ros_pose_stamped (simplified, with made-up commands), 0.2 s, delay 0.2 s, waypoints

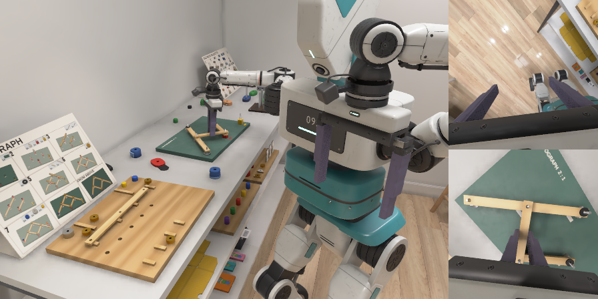R 45 -672 834, 7 -2 -100, -26 -96 0, 21. L 349 268 1107, 0 0 -100, 0 -100 0, 128. Base. Camera 829 571 1442, -51 -74 -43, -82 57 -2
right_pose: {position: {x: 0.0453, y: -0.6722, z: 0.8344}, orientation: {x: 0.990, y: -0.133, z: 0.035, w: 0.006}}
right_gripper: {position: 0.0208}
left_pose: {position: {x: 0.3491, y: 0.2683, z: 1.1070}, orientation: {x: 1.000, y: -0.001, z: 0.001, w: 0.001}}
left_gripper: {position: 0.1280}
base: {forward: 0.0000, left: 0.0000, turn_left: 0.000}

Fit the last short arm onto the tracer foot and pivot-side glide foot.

right_pose: {position: {x: 0.0451, y: -0.6721, z: 0.8338}, orientation: {x: 0.990, y: -0.133, z: 0.033, w: 0.006}}
right_gripper: {position: 0.0318}
left_pose: {position: {x: 0.3493, y: 0.2686, z: 1.1063}, orientation: {x: 1.000, y: -0.001, z: 0.001, w: 0.001}}
